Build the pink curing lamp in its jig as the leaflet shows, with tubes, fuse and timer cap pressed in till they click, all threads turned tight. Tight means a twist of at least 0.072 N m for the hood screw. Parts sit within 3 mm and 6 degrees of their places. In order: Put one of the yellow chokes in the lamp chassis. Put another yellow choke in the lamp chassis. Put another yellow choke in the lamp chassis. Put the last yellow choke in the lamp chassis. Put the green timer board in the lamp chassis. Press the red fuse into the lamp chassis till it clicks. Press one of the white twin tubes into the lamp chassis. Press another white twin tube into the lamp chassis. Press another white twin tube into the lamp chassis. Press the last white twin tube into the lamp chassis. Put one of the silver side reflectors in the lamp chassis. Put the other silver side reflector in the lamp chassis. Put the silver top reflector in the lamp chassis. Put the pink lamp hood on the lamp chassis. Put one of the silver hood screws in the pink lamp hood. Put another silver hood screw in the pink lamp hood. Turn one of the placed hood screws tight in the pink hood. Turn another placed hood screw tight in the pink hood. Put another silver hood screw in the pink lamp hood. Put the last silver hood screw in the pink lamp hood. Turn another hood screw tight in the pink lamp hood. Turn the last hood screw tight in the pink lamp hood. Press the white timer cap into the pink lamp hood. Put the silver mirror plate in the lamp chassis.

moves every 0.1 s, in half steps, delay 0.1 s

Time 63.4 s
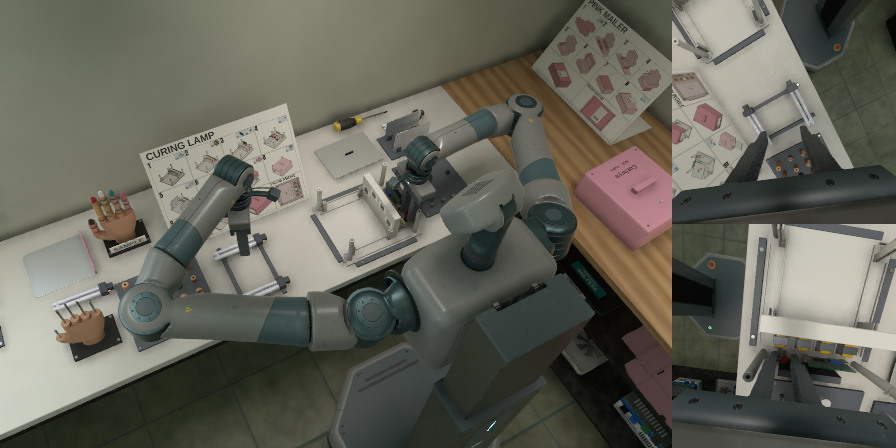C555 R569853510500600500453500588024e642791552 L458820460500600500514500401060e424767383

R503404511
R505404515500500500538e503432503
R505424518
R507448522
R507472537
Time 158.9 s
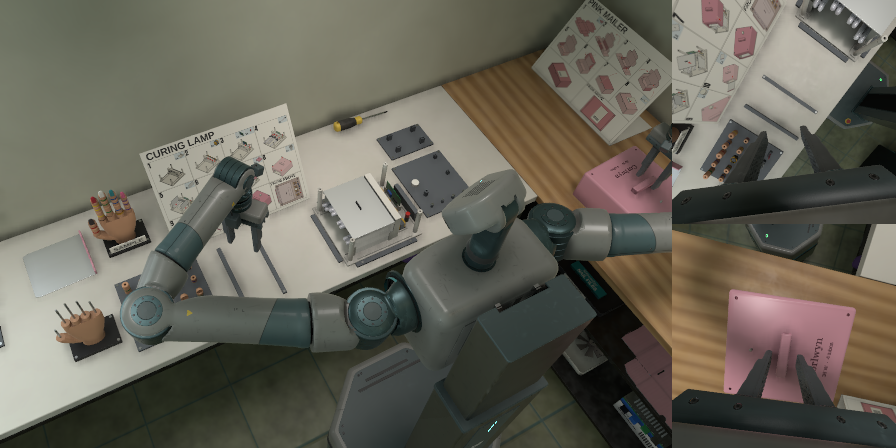C555 R741835530500600499446501584044e743770445 L458821459500600500594500467060e424769383

R500522497e501514499
Re500506500
hold
hold
hold
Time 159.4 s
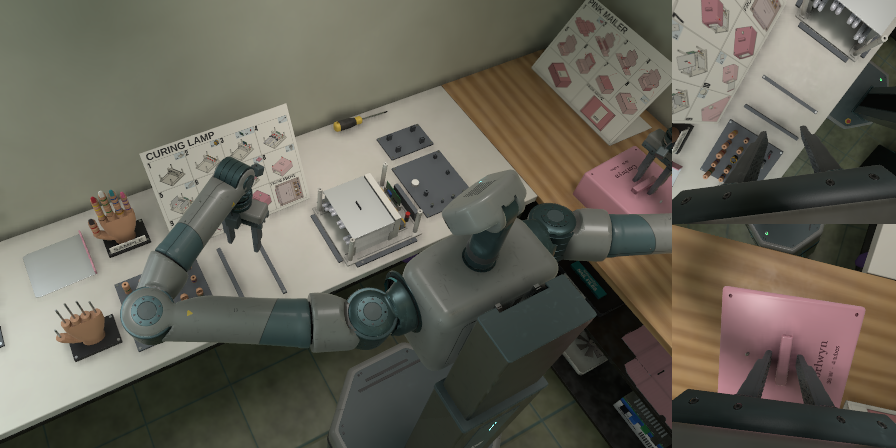C555 R741838530500600499446501584044e743771445 L458821459500600500594500467060e424770383

R500498497500500500460
R500498497500500500460
R500498497500500500473
hold
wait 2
R499480499
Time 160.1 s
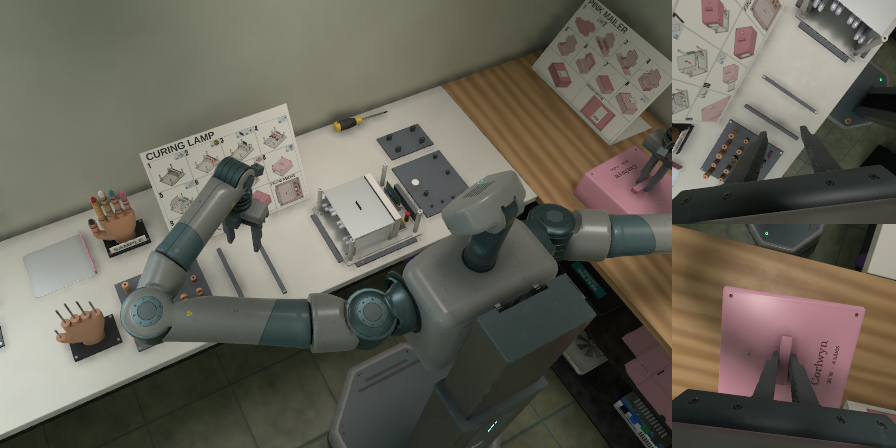C555 R741838530500600499446501584020e743771445 L458821459500600500594500467060e424770383

R499460499
R492438500
R479426499501496501500e499488507
R452424505501490501500e499492518
R427428509501484499500e498486526
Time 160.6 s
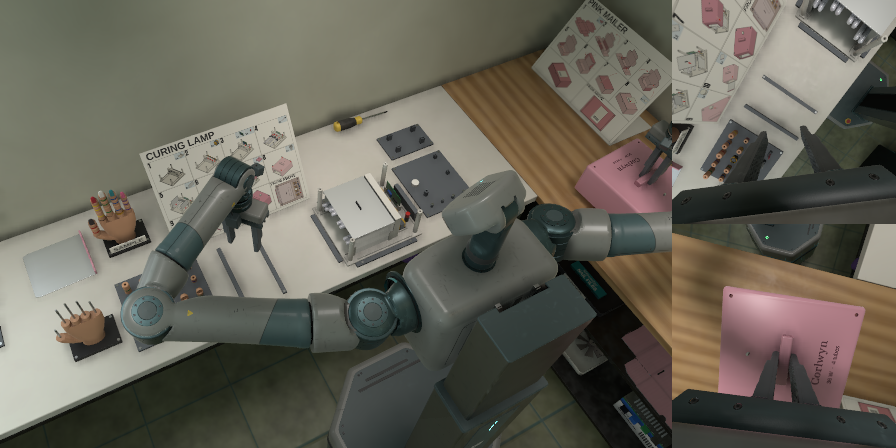C555 R737825531500600500443500582020e743769446 L458820459500600500594500467060e424769383

R404430515501480499500e496466531
R393430516500478500500e491446536
R396438513499478501500e490442534
R401450510499480501500
R394466508501478501500
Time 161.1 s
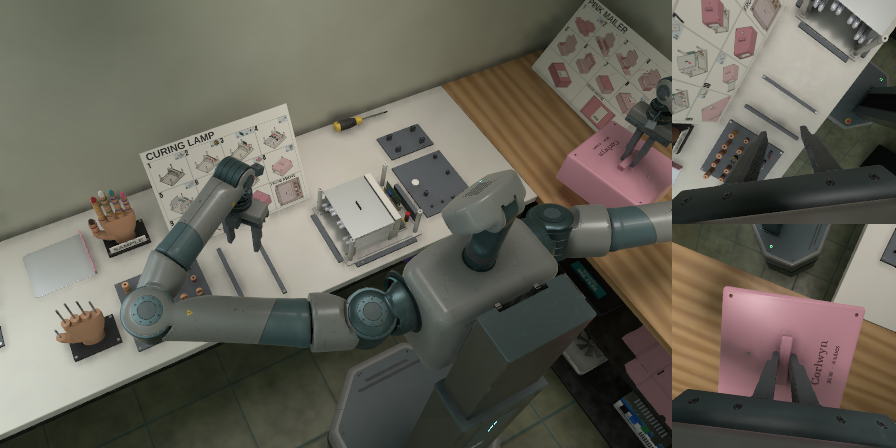C555 R717814534501600499432501573020e741759454 L458821459500600500594500467060e424769383

R380476509501474501500
R362484508501470501500e489496574
R352488507499468501500e485498590
R346488505499468501500
R346488502499468501500
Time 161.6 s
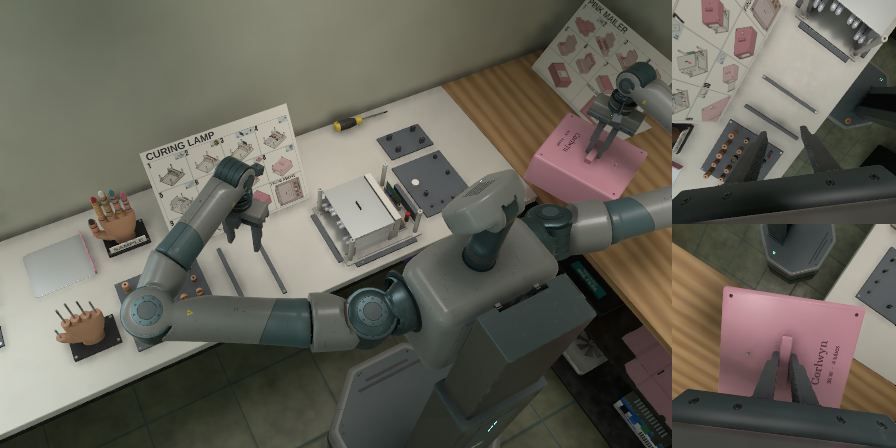C555 R688810536501600500418501557020e739759470 L458821459500600500594500467060e424769383

R346488499500468503500
R351490496500470503500
R377492495500474503500
R408492494500480500500
R432492494500486500500
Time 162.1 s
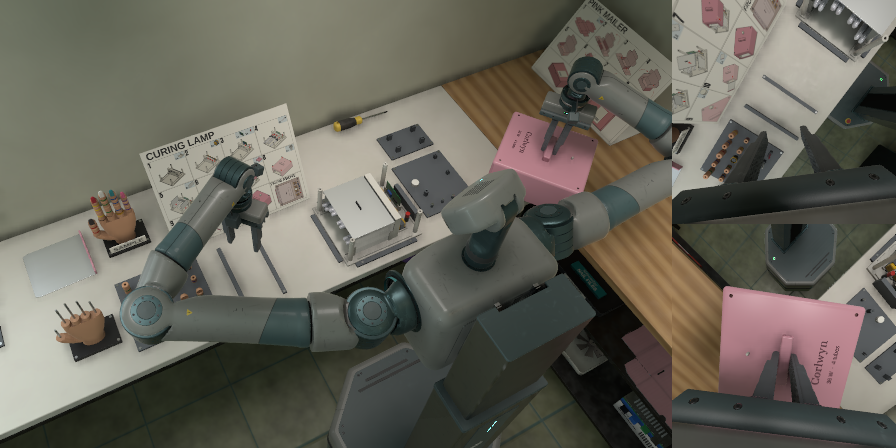C555 R658809536501600500408501538020e729773499 L458821459500600500594500467060e424769383

R440492494501488501500
R440494494500488503500e455526567 Le501500501
R422492493499482501500e442512577 Le500502503
R401490490500478500500e423500592 Le500502503
R375488485500472500500e401486607 Le500500503
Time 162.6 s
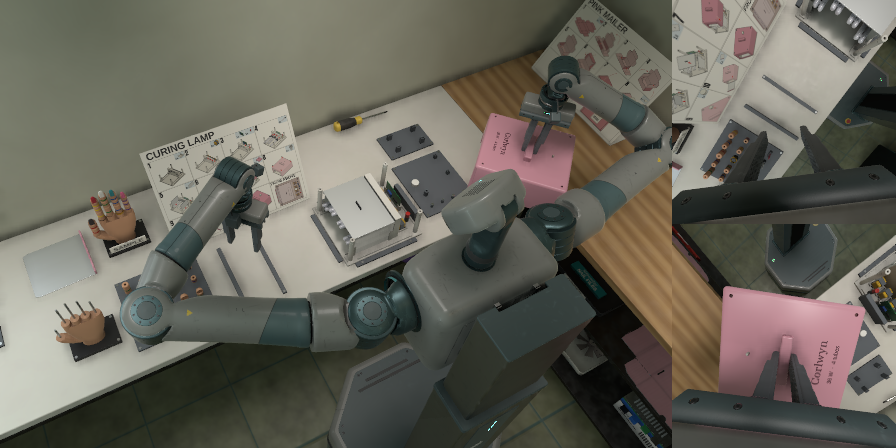C555 R641808535500600500404500527020e717779516 L458821459500600500594500467060e424769383

R361488483500470500500e389468605
R352486477499468501500e383444597
R349486475501468501500e380426585
R350488470501468501500e373432579
R350490468501468501500e365430569
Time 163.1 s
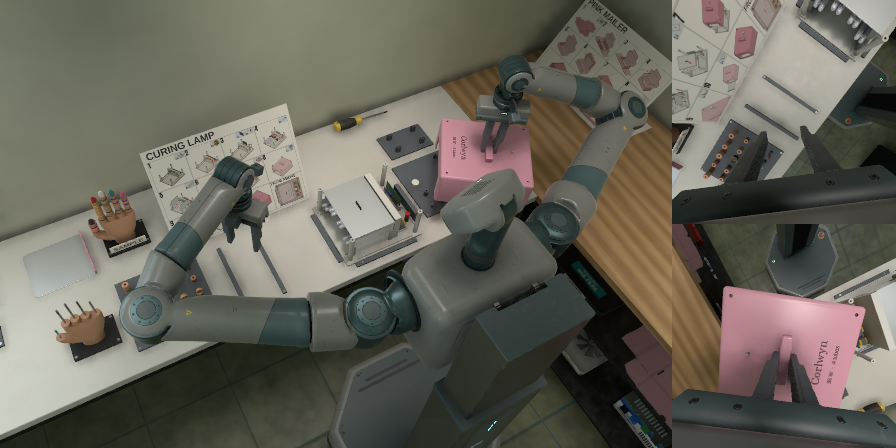C555 R610806530501600500400501503020e692767537 L458821459500600500594500467060e424769383

R350492465499468501500e355442562
R350492465499468501500e345454556
R351494461499468501500e342466547
R351494458500468503500
R352494453500468503500
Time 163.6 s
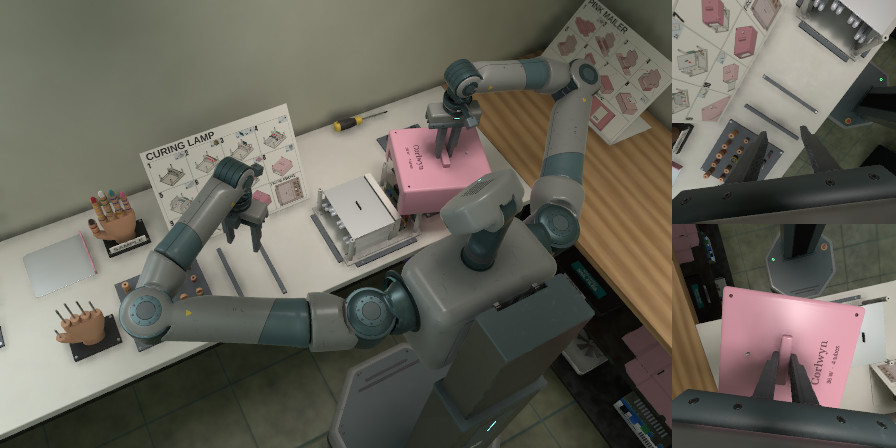C555 R577805522501600500402501479020e658757548 L458821459500600500594500467060e424769382

R352494451500468503500
R356496449499468501500e339490506
R362498449499470501500e348490496
R376500454500472503500
R399500461499478504500
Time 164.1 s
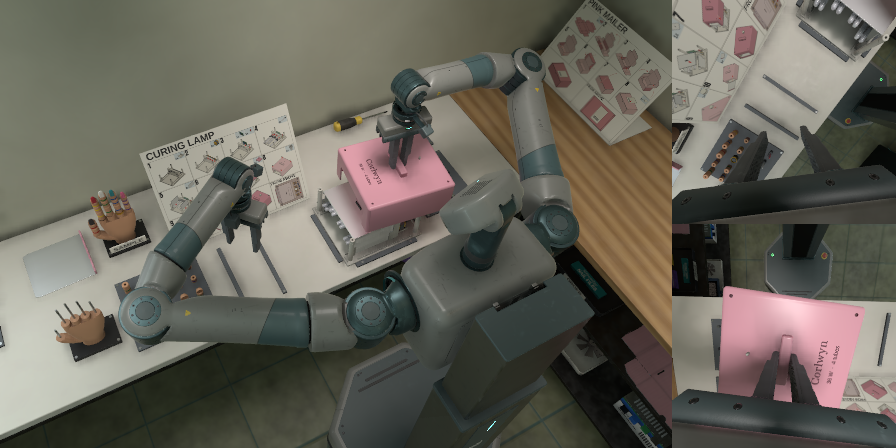C555 R548805512501600501409502458020e624753549 L457821459500600500594500467060e424769382

R428506472499484504500
R458514483
R481518491499496501500
R496512496
hold
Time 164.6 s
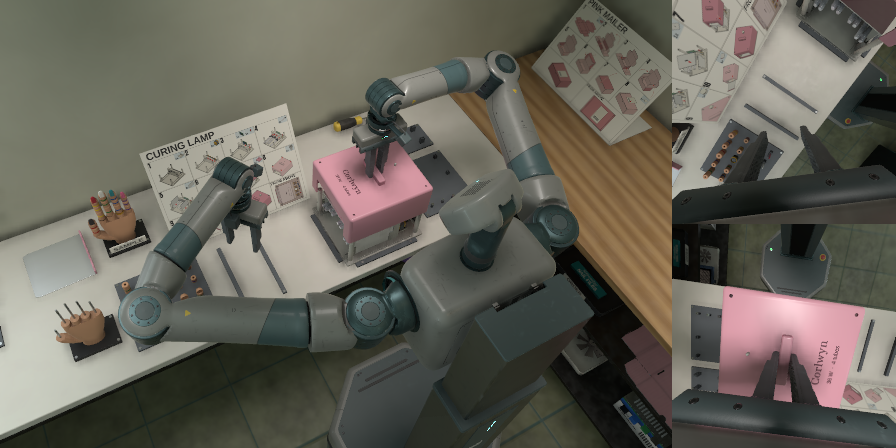C555 R540808509500600500412500453020e614756548 L458821459500600500594500467060e424769382

hold
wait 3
R506496500
R507496501
hold
hold
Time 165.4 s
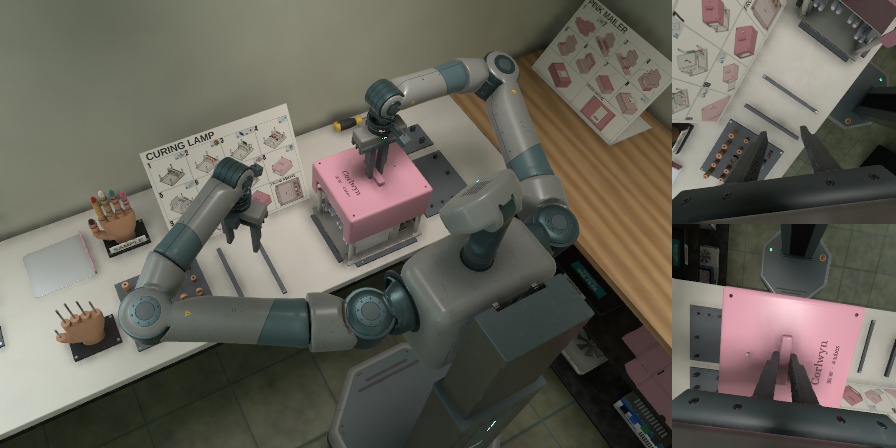C555 R540808509500600500412500453020e614756548 L458821459500600500594500467060e424769382

hold
R503510497
R503528497
R504548498
R503560500
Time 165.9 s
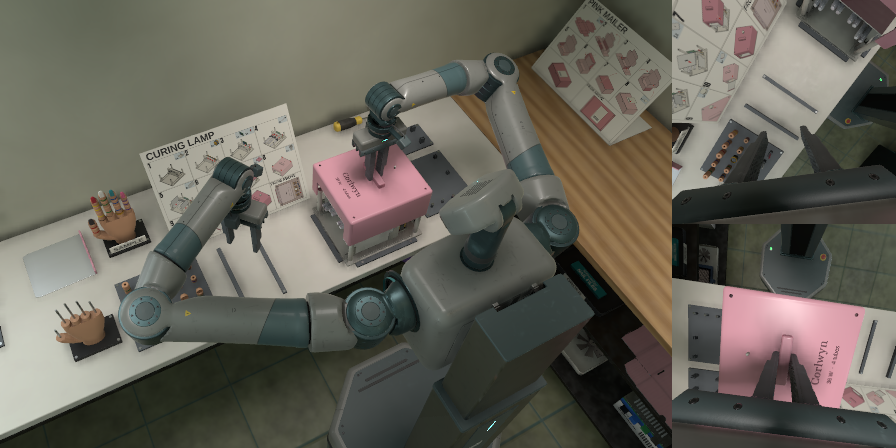C555 R540813509500600500412500453020e614759549 L458821458500600500594500467060e424769382

R503566500
R503564500e500538506
R504554498
R504540498
R504522498
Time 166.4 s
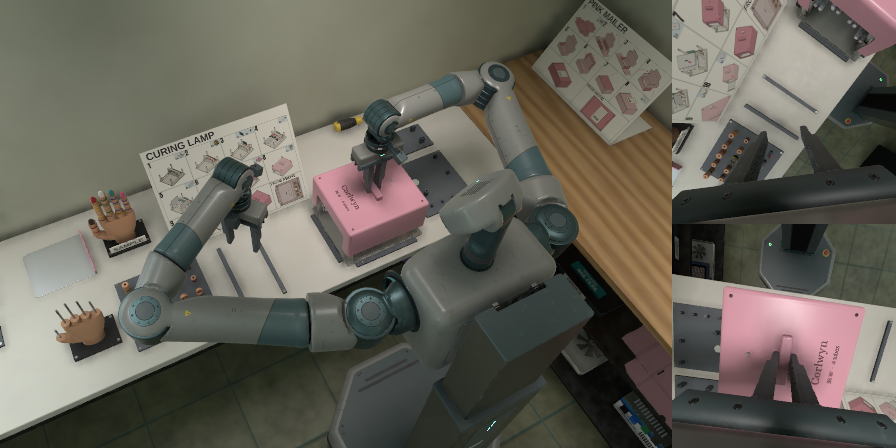C555 R540827509500600500412500453020e614767550 L458821459500600500594500467060e424769382

hold
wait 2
R501496499
R501500499
R501506499
R503510500
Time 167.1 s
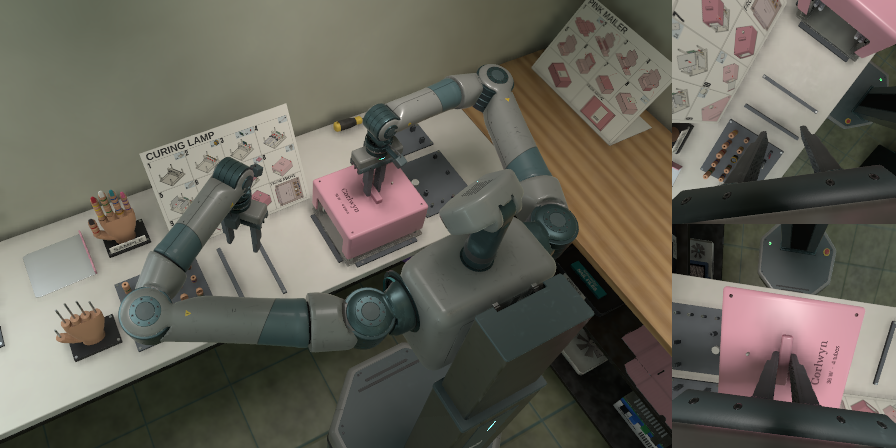C555 R540829509500600500412500453020e614768550 L458821459500600500594500467060e424769382

R503510500
R503510500501500501500
R504510498
R506510500
R506510500
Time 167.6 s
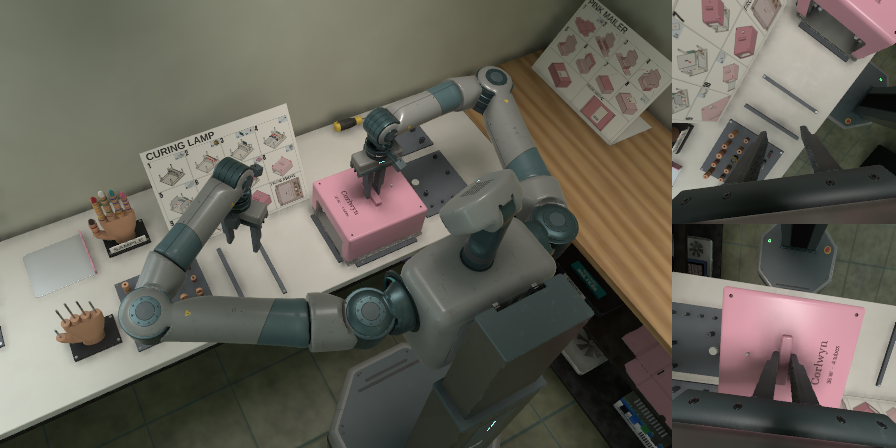C555 R540832509500600500412500453020e614770551 L458821459500600500594500467060e424769382

R504510501
R503510500
R501510499
R501510499
R503510497
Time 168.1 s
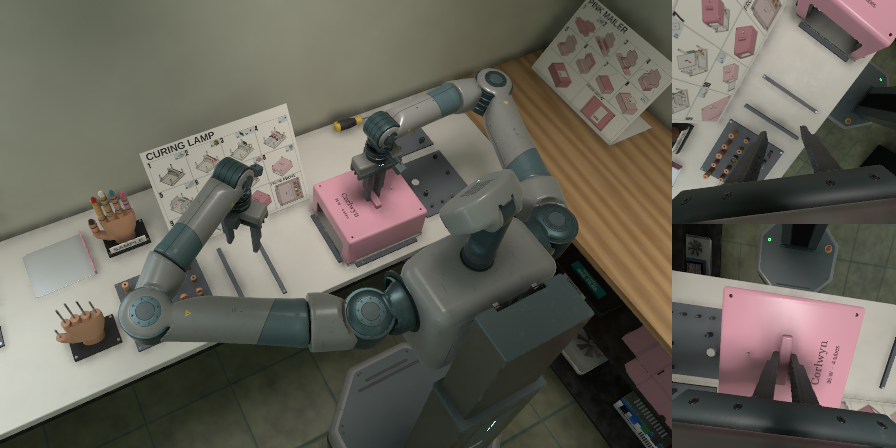C555 R540835510500600500412500453020e614772551 L458821459500600500594500467060e424769382

R504510498
R503508500
hold
hold
hold
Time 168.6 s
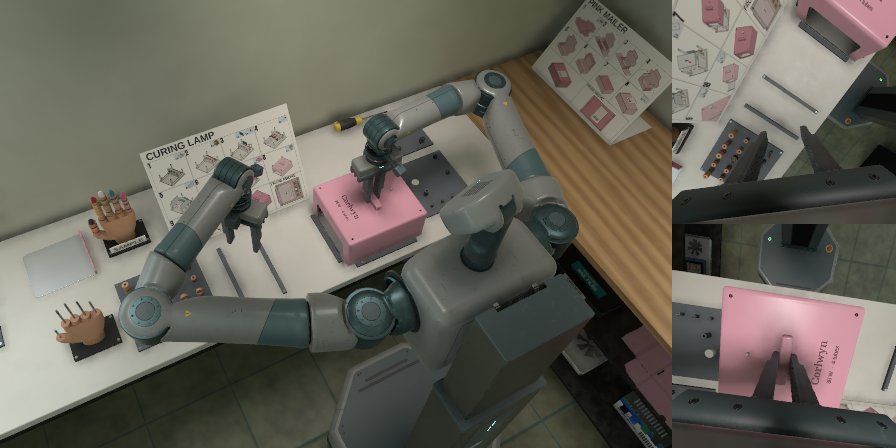C555 R541836509500600500412500453020e615773551 L458821458500600500594500467060e424769382

R503496500
hold
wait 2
R501498499500500500514
hold
hold
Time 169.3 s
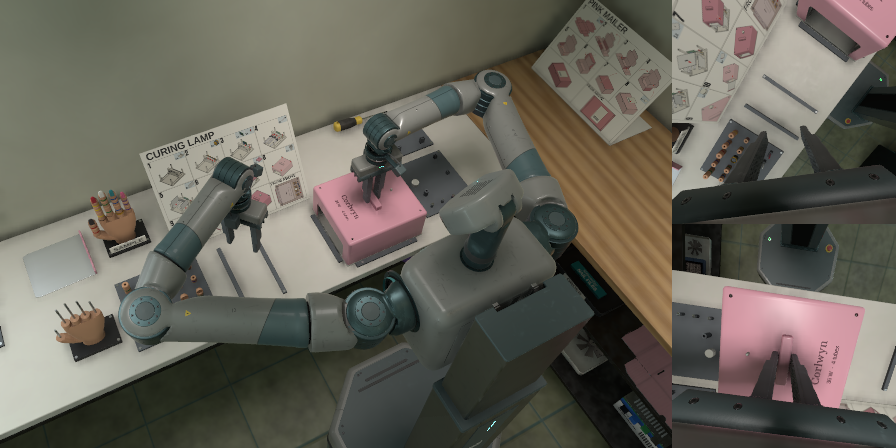C555 R541836510500600500412500453034e614773551 L458821459500600500594500467060e424769382

R503500500
hold
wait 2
R503482497 L520498508500498500475
R504466498 L542500517
R510452501500502500500 L575502534500496500500
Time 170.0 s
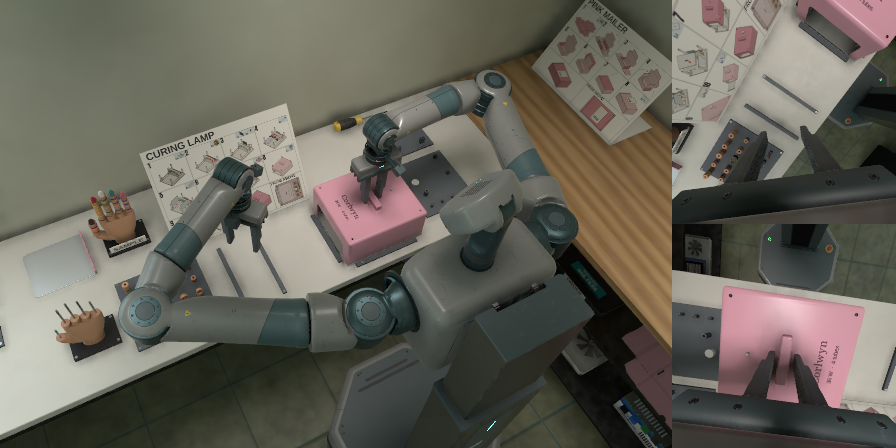C555 R540835509500600500412500453034e615772551 L459821459500600500595500467036e424769385

R521454506500506500500 L599504546500496500500
R542466514500516500500 L621506558500494500500e512478628
R567478521500526500526 L634506564500492500500e521474645
R598488533500540500500 L643506567500492500500e532476657
R622490542500548500500 L646506566500492500500e543480662
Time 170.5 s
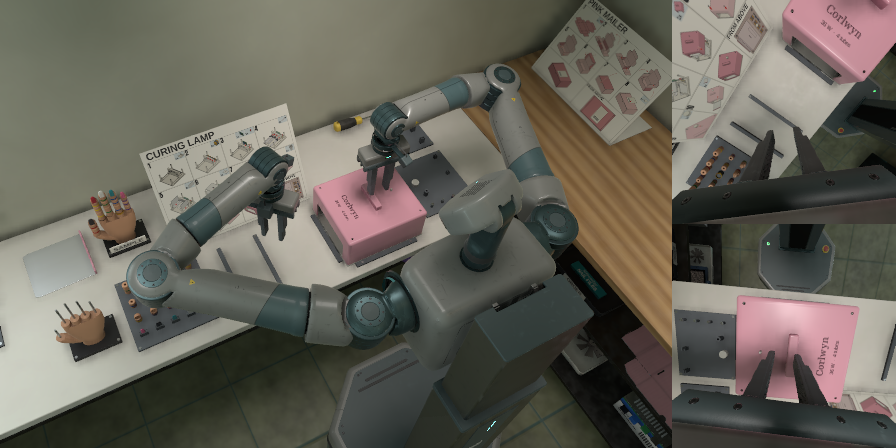C555 R548827512500600500407500462059e625768552 L481822470500600500596500472035e427764412

R636490547500554500500 L644508565500492500500e556480661
R642490547500556500500 L643508567501492499500e568480656
R642490547500558500500 L643508567501492499500
R642490547499558499500 L643506567501492499500
R641490548499558499500e662504457 L643508567501492499500
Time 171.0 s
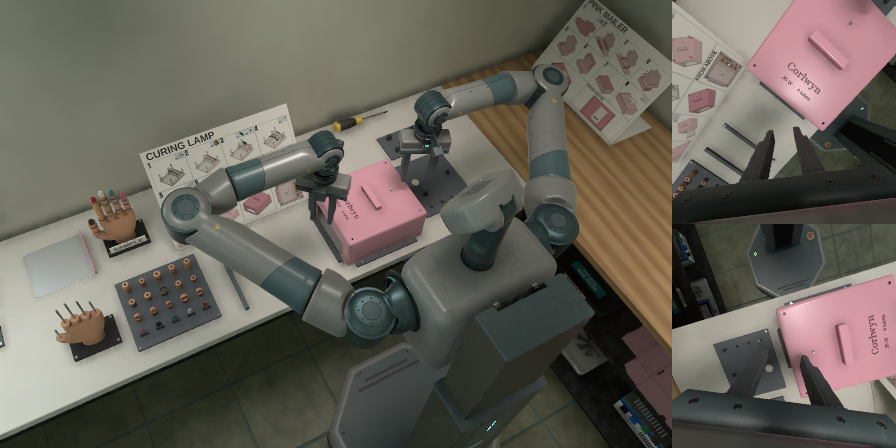C555 R580825524499600500400499507060e660768550 L515824487499600499598500478035e442759446

R641490548499558499500e662506446 L643508567501492499500
R642490547501558499500e655510436 L643508567501492499500
R642490547501556499500e647514426 L641508565501492499500
R641490548501556499500e637518420 L640508564501492499500
R639490547500556500500e628516411 L638512565501492499500
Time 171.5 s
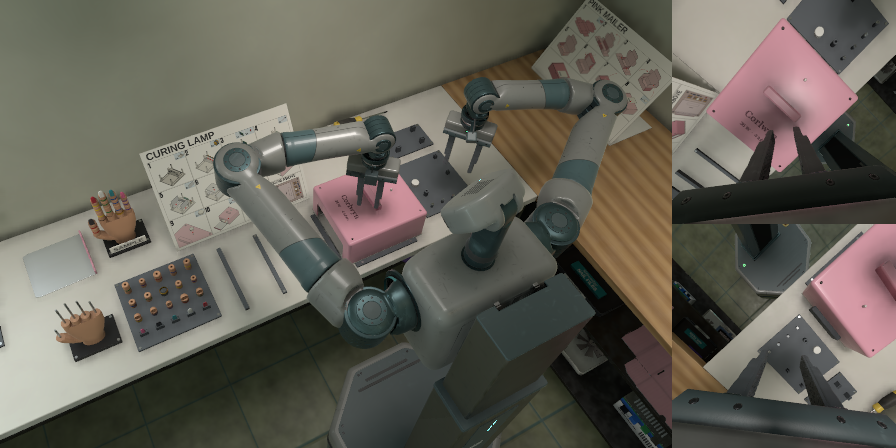C555 R611824535499600500412499548060e695770535 L546827502500600499599500484035e467758473

R639490547499558499500 L638514565503492500500
R639490547500558497500 L637518567503492500500
R639488547501558499500 L631524561503492500500
R636488544501556499500 L621534558501492499500
R626488540501552499500 L598558547
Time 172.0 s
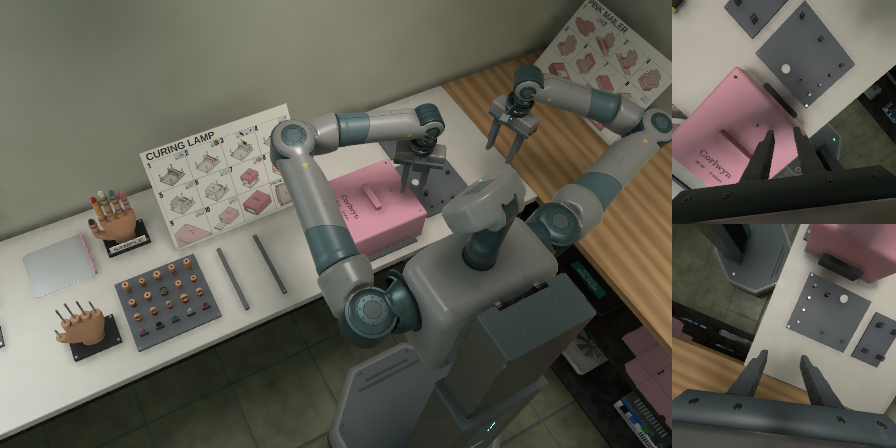C555 R641822546499600500441500581060e718775515 L576831516499600499600501490035e496760489

R609490535501544499500 L577582538503496497500
R582494527501534499500 L552602526
R556494519500524497500 L535606518503498500500
R530496509 L523588510503498500500
R513496504501506499500 L516564506
